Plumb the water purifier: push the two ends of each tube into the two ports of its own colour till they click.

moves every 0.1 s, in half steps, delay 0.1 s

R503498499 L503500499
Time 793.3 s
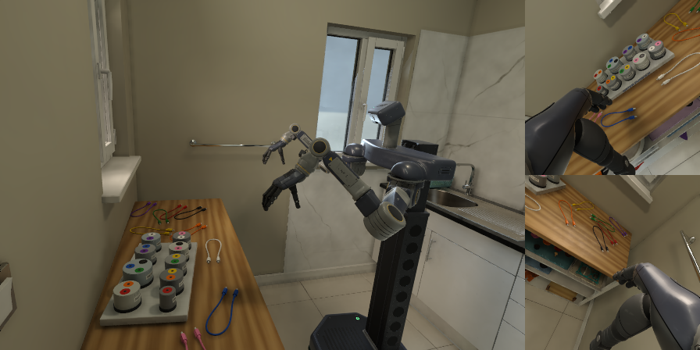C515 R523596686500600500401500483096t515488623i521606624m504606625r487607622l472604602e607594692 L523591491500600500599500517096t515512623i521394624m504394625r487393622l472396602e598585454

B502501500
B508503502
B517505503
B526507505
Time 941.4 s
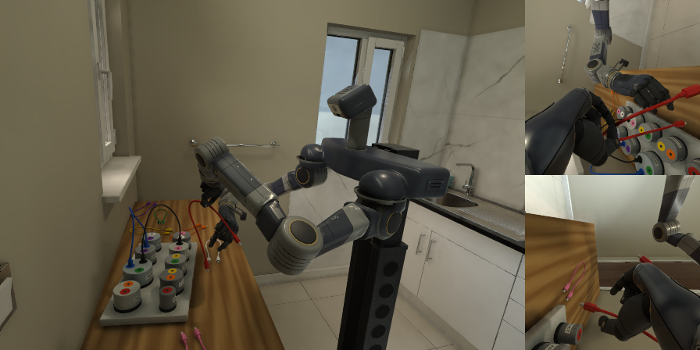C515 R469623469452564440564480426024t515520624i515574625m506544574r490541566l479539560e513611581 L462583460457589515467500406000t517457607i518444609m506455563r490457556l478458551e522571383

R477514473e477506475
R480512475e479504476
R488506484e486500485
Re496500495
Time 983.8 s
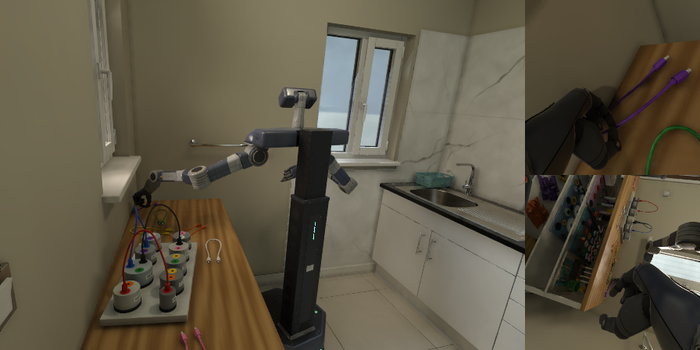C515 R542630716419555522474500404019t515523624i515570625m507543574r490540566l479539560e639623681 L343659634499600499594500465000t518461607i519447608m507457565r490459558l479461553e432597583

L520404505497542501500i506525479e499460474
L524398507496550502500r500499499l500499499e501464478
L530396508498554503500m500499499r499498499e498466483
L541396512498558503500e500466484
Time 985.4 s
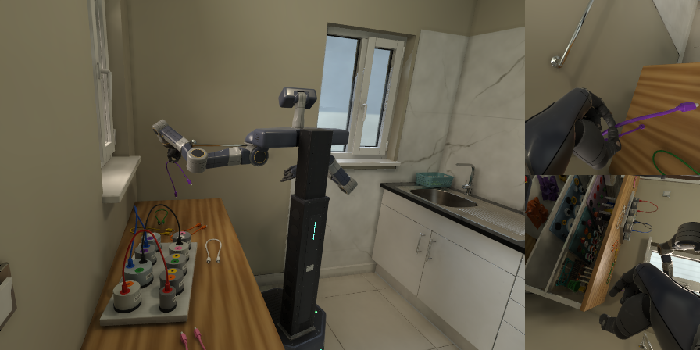C515 R542630717419555522474500404019t515523624i515570625m507543574r490540566l479539560e639623681 L384596649485599508456501410000t518461607i519447609m506455562r490457556l478458551e430575577

L597478535503558502500e493506517
L597478535503558502500e489504524
L596478534503558502500e488484521
Re501502503 L595478536503558502500e489470519
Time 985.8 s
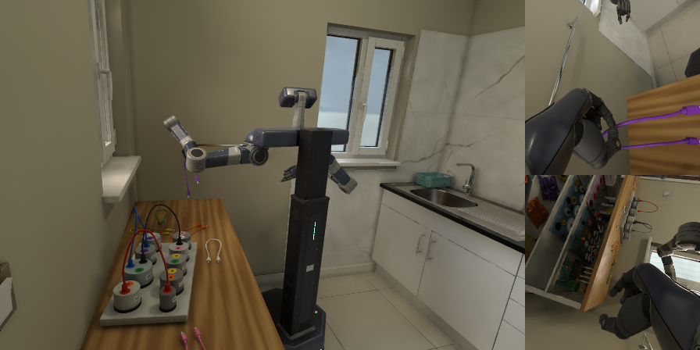C515 R542631717419555522474500404019t515523624i515570625m507543574r490540566l479539560e639623681 L405591657488598516421501438000t518461607i519447609m506455562r490457556l478458551e428575580

Re500494500 L593476535503558502500e490460522
L589476533504556500500e489468528
Re498502499 L583482529504550500500e485486538
L573482526504544500500e486496540
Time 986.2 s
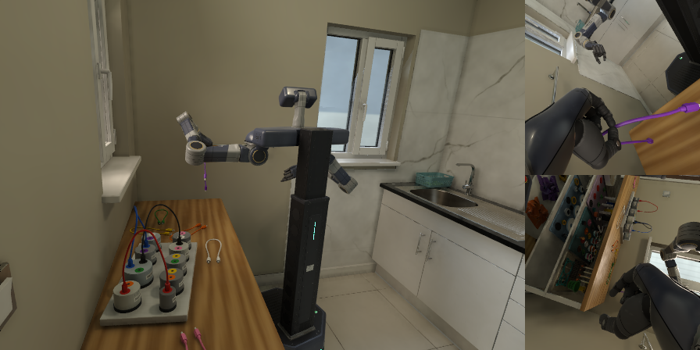C515 R542631717419554522474500404019t515523624i515570625m507543574r490540566l479539560e639622680 L427586665495597524402500480000t518461607i519447609m506455562r490457556l478458551e426567587

L560486521503536499500e488494541
L547486518503528499500
L535490511502522501500
L526492508502516501500
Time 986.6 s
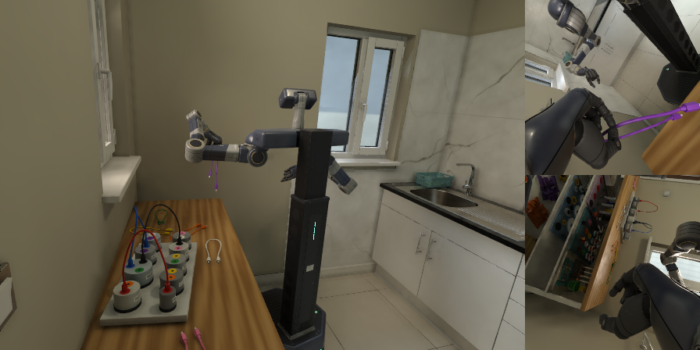C515 R542630717419554522474500404019t515523624i515570625m507543574r490540566l479539560e639624681 L437583669501597526400500503000t518461607i519447609m506455562r490457556l478458551e424567594

L515496502500508500500
L507498500
hold
hold
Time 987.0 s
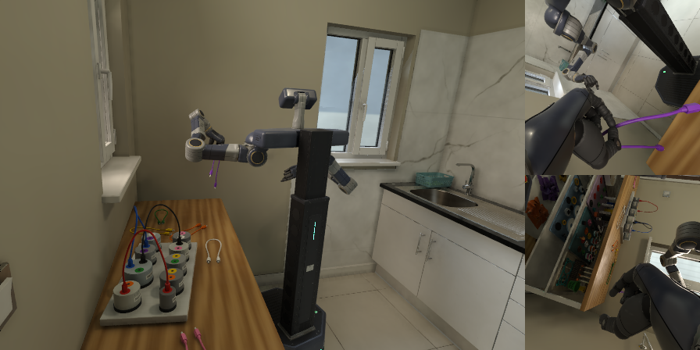C515 R542630717419554522474500404019t515523624i515570625m507543574r490540566l479539560e639624681 L439583670502597526400500507000t518461607i519447609m506455562r490457556l478458551e423567596

hold
hold
L501500498
hold
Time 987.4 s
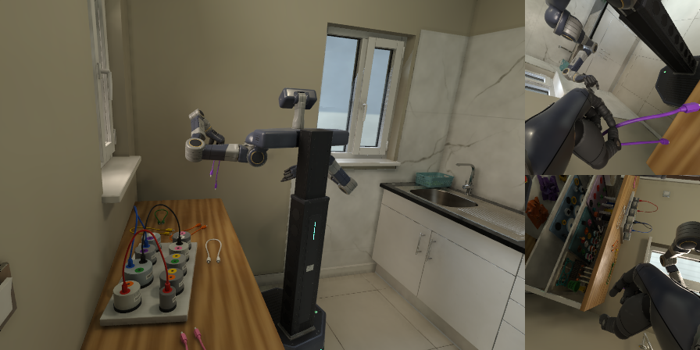C515 R542631717419554522474500404019t515523624i515570625m507543574r490540566l479539560e639624681 L439583670502597526400500507000t518461607i519447609m506455562r490457556l478458551e423567596

L502500497
hold
hold
hold
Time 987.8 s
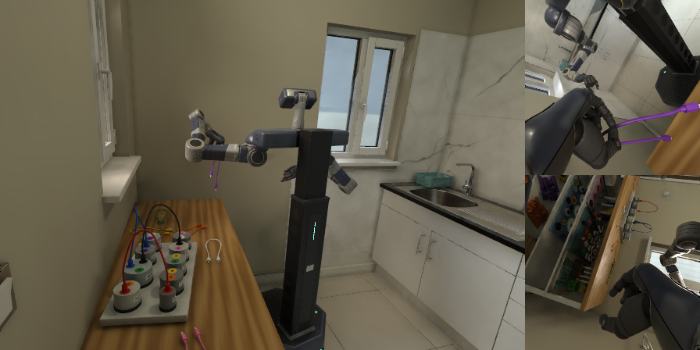C515 R542631717419554522474500404019t515523624i515570625m507543574r490540566l479539560e639624681 L439583669502597526400500507000t518461607i519447609m506455562r490457556l478458551e423567596

hold
B498501506
B495503518
B491506531
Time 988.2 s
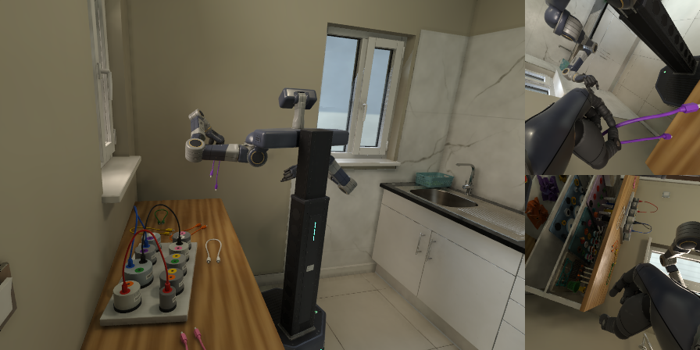C515 R540631716419554520476500403019t515523624i515570625m507543574r490540566l479539560e637624682 L439583666501597525400500505000t518461607i519447609m506455562r490457556l478458551e424567592

B488508542
B485509552
B483510562
B480512569
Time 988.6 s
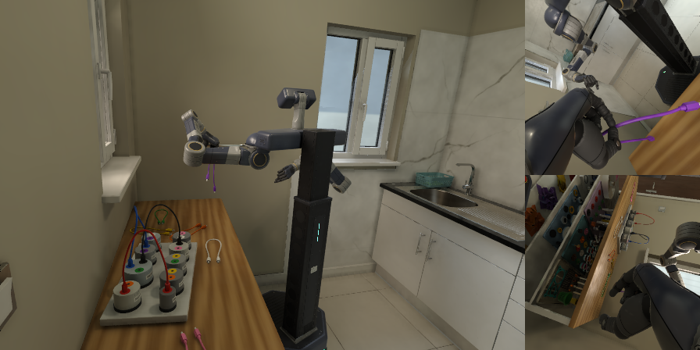C515 R528630707417554510488500401019t515523624i515570625m507543574r490540566l479539560e631624685 L434583645498597526400500492000t518461607i519447609m506455562r490457556l478458551e428567574

B479513573
B478513575
B478512576
B478512574
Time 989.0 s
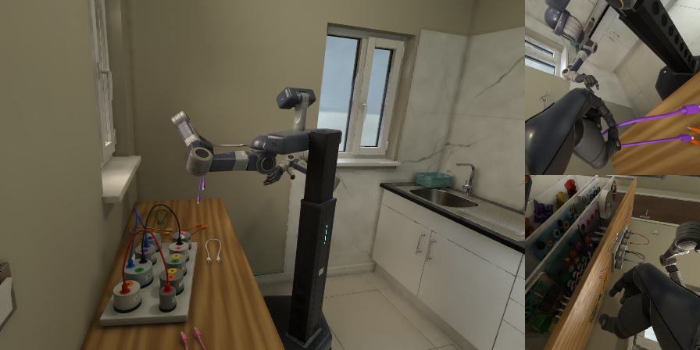C515 R510630689417555491511500401019t515523624i515570625m507543574r490540566l479539560e615624691 L432583607492597525405500470000t518461607i519447609m506455562r490457556l478458551e441567537

L503498502 B480512570
B482511564
B484509556
B487508547
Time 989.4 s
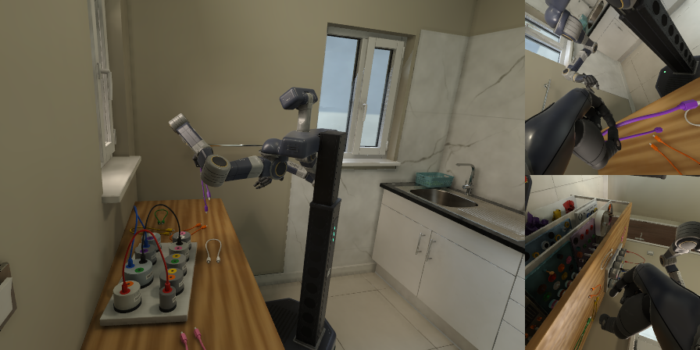C515 R498630669420555474531500405019t515523624i515570625m507543574r490540566l479539560e600624693 L438583573487597523413500451000t518461607i519447609m506455562r490457556l478458551e462567506

B490506536
B494504523
B497502511
B499502507
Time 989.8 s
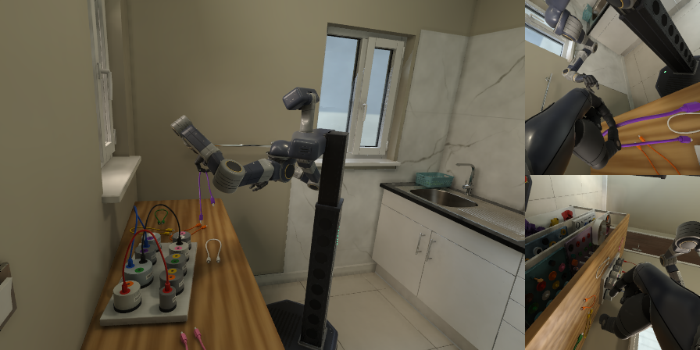C515 R494630659423555467540500408019t515523624i515570625m507543574r490540566l479539560e591624692 L443583557485597521418500443000t518461607i519447609m506455562r490457556l478458551e476567491

B499505514
B497509527
B495513540
B494517551
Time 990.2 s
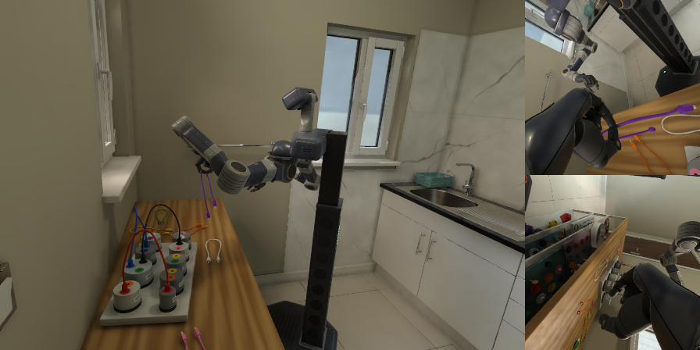C515 R488631651426554461547500412019t515523624i515570625m507543574r490540566l479539560e583624690 L446583546484597519422500437000t518461607i519447609m506455562r490457556l478458551e484567481

B493520560
B492522567
B491523572
B491524575
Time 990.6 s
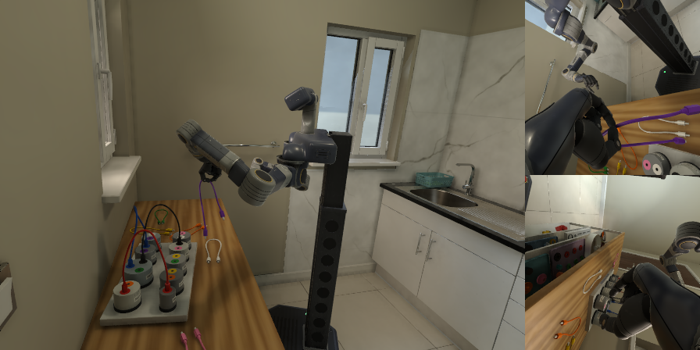C515 R480631628434554449561500421019t515523624i515570625m507543574r490540566l479539560e569624685 L455583518481597517434500425000t518461607i519447609m506455562r490457556l478458551e501567464

B490524576
B490524575
B491523571
B492521565
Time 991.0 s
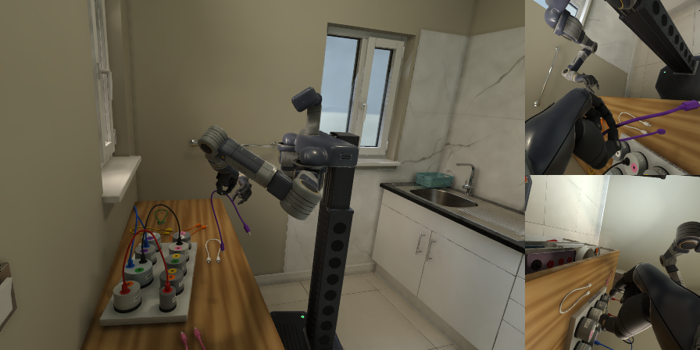C515 R474630594449555434579500439019t515523624i515570625m507543574r490540566l479539560e543624670 L478583481477597511455500410000t518461607i519447609m506455562r490457556l478458551e540567438

B493518557
B495515547
B496511536
B497508524
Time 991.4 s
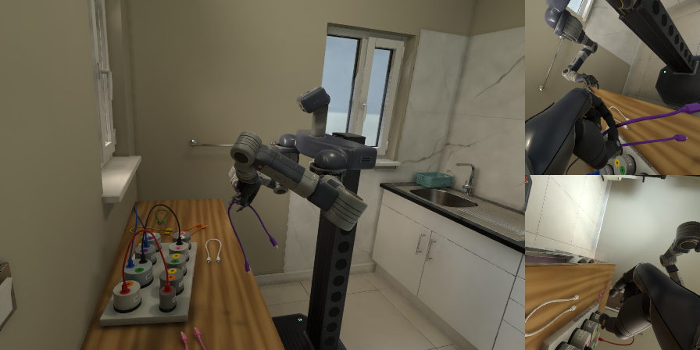C515 R474630575458555427587500450019t515523624i515570625m507543574r490540566l479539560e534624661 L494583464475597508468500405000t518461607i519447609m506455562r490457556l478458551e559567431

B499504512
hold
hold
hold
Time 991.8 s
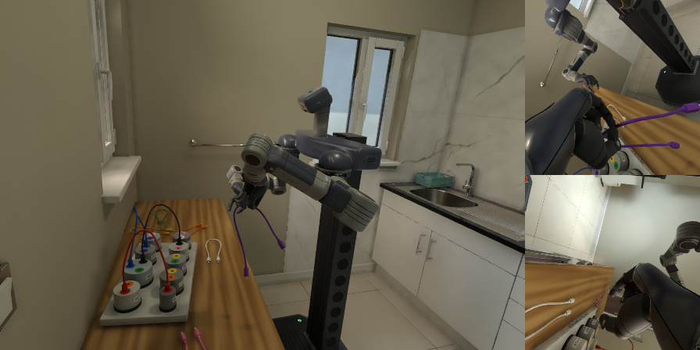C515 R475631571461555426588500453019t515523624i515570625m507543574r490540566l479539560e530624658 L498583461475597507471500404000t518461607i519447609m506455562r490457556l478458551e566567429

hold
hold
hold
hold
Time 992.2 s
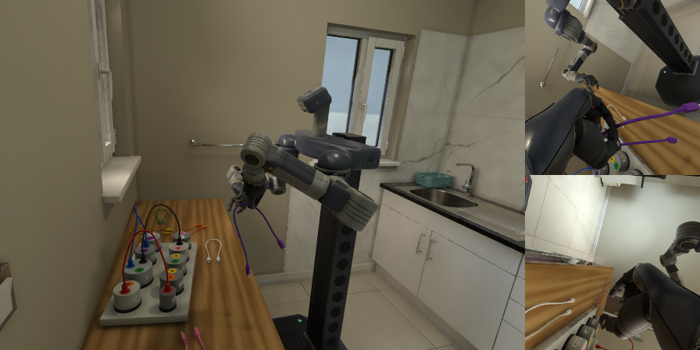C515 R475630571461554426588500453019t515523624i515570625m507543574r490540566l479539560e530624658 L498583461475597507471500404000t518461607i519447609m506455562r490457556l478458551e566567429

hold
hold
hold
hold
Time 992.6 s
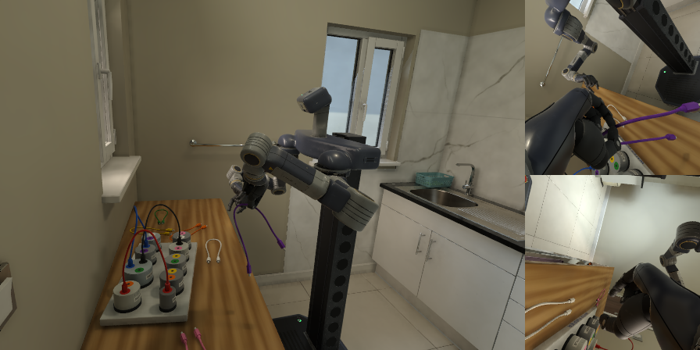C515 R475631571461554426588500453019t515523624i515570625m507543574r490540566l479539560e530624658 L498583461475597507471500404000t518461607i519447609m506455562r490457556l478458551e566567429

hold
hold
hold
hold
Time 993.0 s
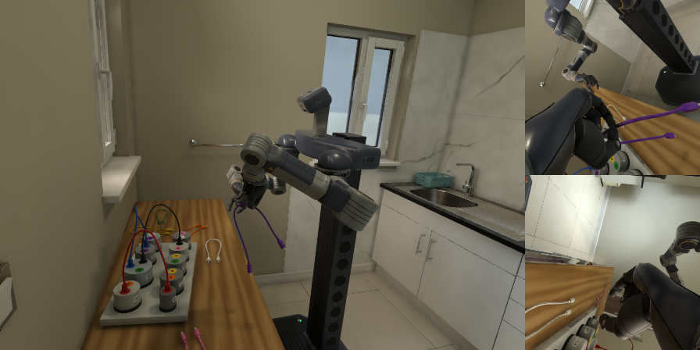C515 R475631571461554426588500453019t515523624i515570625m507543574r490540566l479539560e530624658 L498583461475597507471500404000t518461607i519447609m506455562r490457556l478458551e566567429

hold
hold
hold
hold
hold
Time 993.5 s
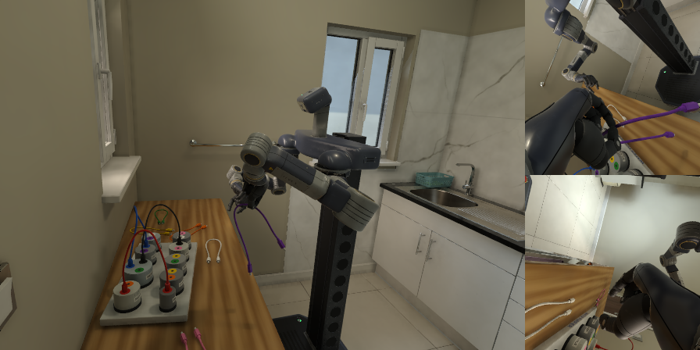C515 R475631571461554426588500453019t515523624i515570625m507543574r490540566l479539560e530624658 L498583461475597507471500404000t518461607i519447609m506455562r490457556l478458551e566567429

R500498500500502500500t500496500i500504500 L499498506
R496496500501502498500 L495498513
R493494500499502497500i500503500 L490498522
R493494500499504497500 L484500528
R492492498499504497500 L477500535
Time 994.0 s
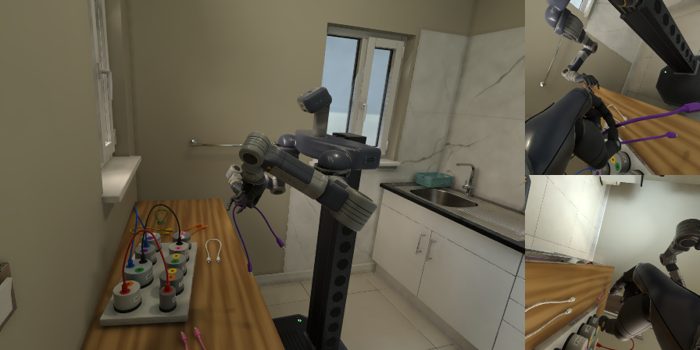C515 R474630571460555427588499452024t515520624i515574625m507543574r490540566l479539560e529623658 L496583463475597507471500404000t518461607i519447609m506455562r490457556l478458551e564567429

R492492498500504496500 L475498543e468490503
R489492498500506496500 L468498551e463488504
R488492497502506497500 L465498556e455488506
R488490497502506497500 L463498560500502500500e454488508
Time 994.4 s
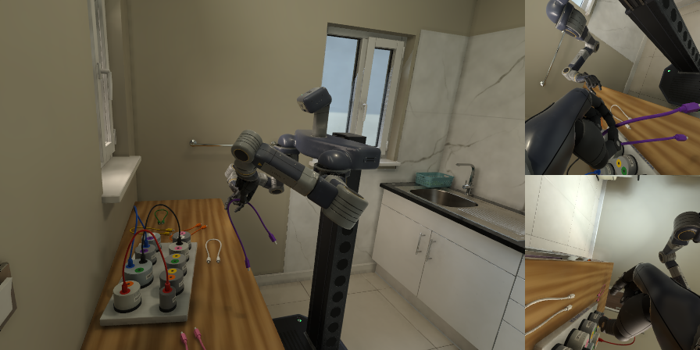C515 R471628571459556428586496449024t515519624i515574625m507543574r490540566l479539560e527623658 L490583472476597507471500404000t518461607i519447609m506455562r490457556l478458551e558565429

R488490497500506496500 L462498561e450488511
R488490497500506496500 L462500561e449492512
R488490497500506496500 L462498559e451492513
R488490497500508496500 L462498559501500503500e449490517
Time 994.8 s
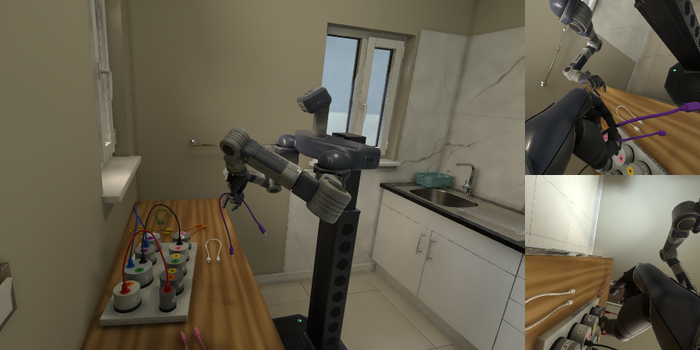C515 R468627570458559431583494445024t515519624i515574625m507543574r490540566l479539560e523622659 L482583485476597507470500405000t518461607i519447609m506455562r490457556l478458551e547563432

R488490497500508496500 L462498561e447490520
R488490497500506496500 L462500561e445490524
R486490496500506496500 L463498560500502500500e446490526
R486490496500506496500 L462498559e446490529
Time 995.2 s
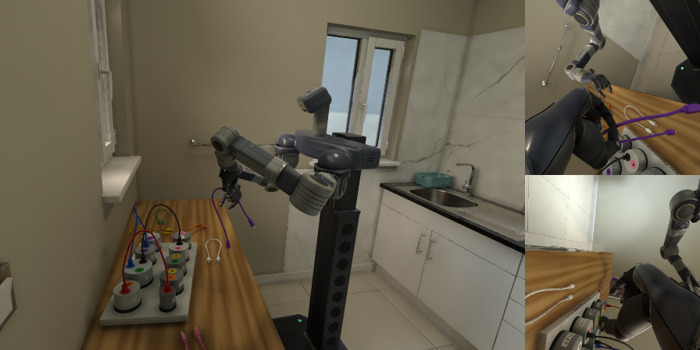C515 R464624569457561433580491440024t515519624i515574625m507543574r490540566l479539560e520620659 L472583500476597507470500405000t518461607i519447609m506455562r490457556l478458551e533560438

R489490496500506496500 L463500560e447490532
R489490496500506496500 L463498560e452492532
R488490497500506496500 L463498560e449492537
R488490497500506496500 L463498560e449494540
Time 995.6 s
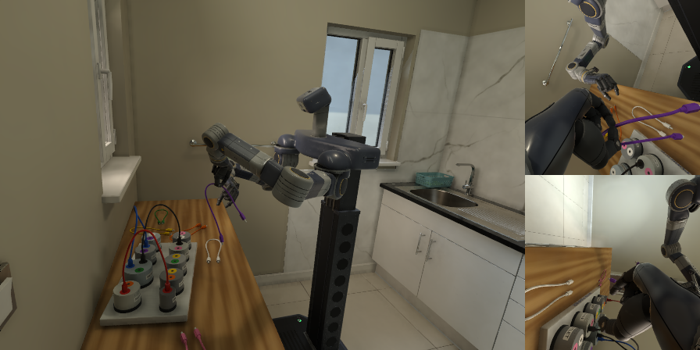C515 R461623569456563435577488437024t515519624i515574625m507543574r490540566l479539560e516618660 L463583513476597507469500405000t518461607i519447609m506455562r490457556l478458551e521557445

R488490497499506497500 L462500559e453492542
R489490496500506496500 L462500559502502501500e452492546
R489490496500508496500 L463498560
R487490495500508496500 L463498560
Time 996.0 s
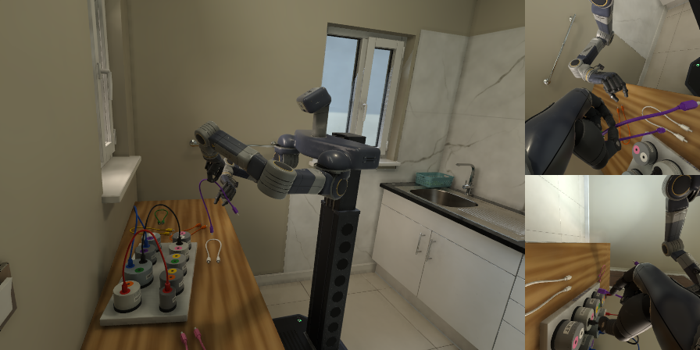C515 R458621568456564438573486433024t515519624i515574625m507543574r490540566l479539560e514617660 L454583526476597508468500405000t518461607i519447609m506455562r490457556l478458551e511556455

R489490496500506496500 L463498560
R489490496500506496500 L464498558e460492558
R489490496500506496500 L465498556e464492558
R490490497502506497500 L469498549e468496555
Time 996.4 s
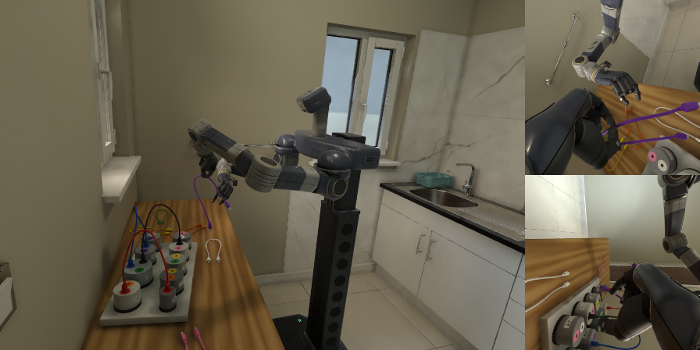C515 R454619567455566440569483430024t515519624i515574625m507543574r490540566l479539560e511615660 L446583539476597508468500405000t518461607i519447609m506455562r490457556l478458551e503555468

R490490497501504498500 L473500542e473498551
R493492496499504497500 L478498534501502503500
R496494495499504497500 L484498528
R496494495501504498500 L491498520
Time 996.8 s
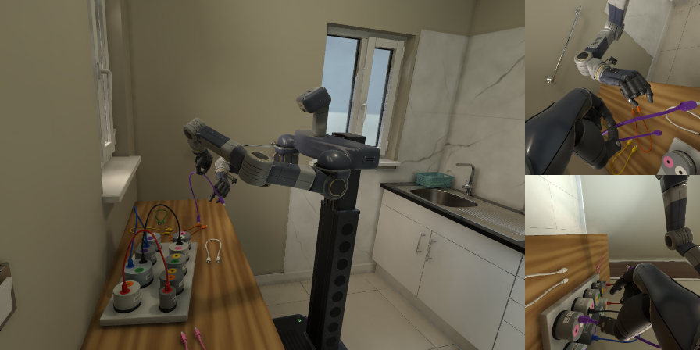C515 R452617567455567442566481427024t515519624i515574625m507543574r490540566l479539560e509614660 L440583549476597508467500405000t518461607i519447609m506455562r490457556l478458551e498555477

R495494497 L495498513
hold
hold
R504498498500500500500
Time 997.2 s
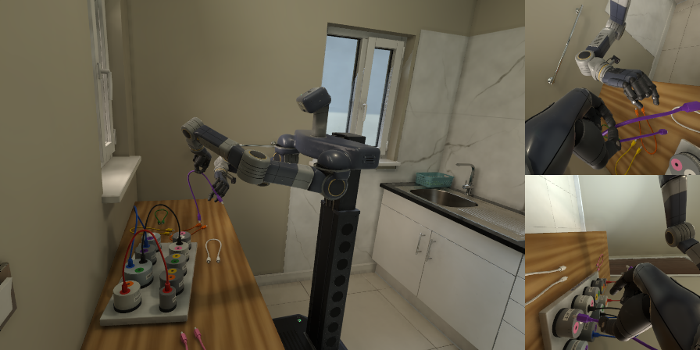C515 R451617567454568443565481426024t515519624i515574625m507543574r490540566l479539560e507613660 L438583551475597509467500405000t518461607i519447609m506455562r490457556l478458551e497555480

L503498499
hold
hold
hold
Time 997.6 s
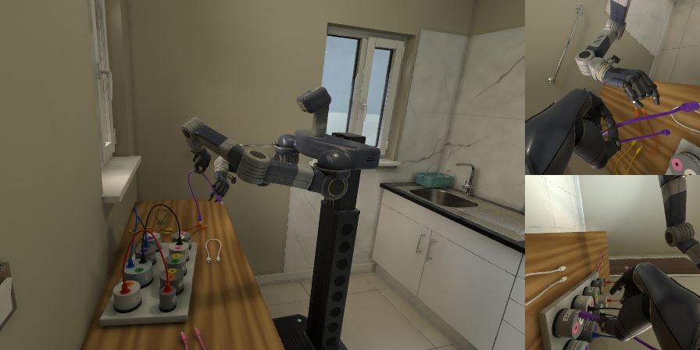C515 R451617567454568443565481426024t515519624i515574625m507543574r490540566l479539560e507613660 L438583551475597509467500405000t518461607i519447609m506455562r490457556l478458551e497555480

hold
L505498496
R503500495
L505498496
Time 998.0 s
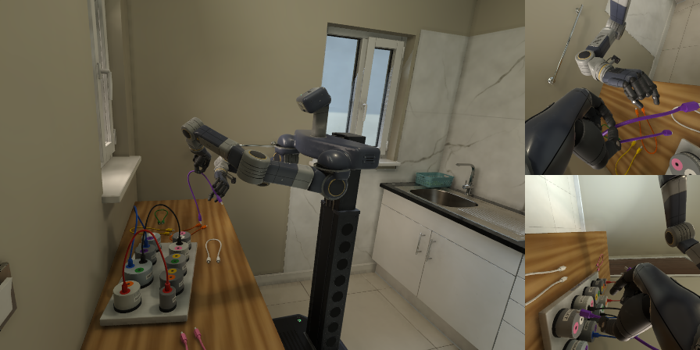C515 R451617567454568443565481426024t515519624i515574625m507543574r490540566l479539560e507613660 L438583551475597509467500405000t518461607i519447609m506455562r490457556l478458551e497555479

R504498498
hold
hold
hold
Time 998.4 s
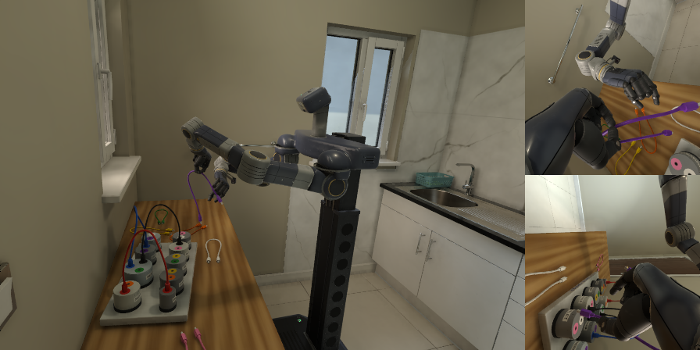C515 R451617566454568443565481426024t515519624i515574625m507543574r490540566l479539560e507613660 L438583551475597509467500405000t518461607i519447609m506455562r490457556l478458551e498555479

hold
hold
hold
hold
hold
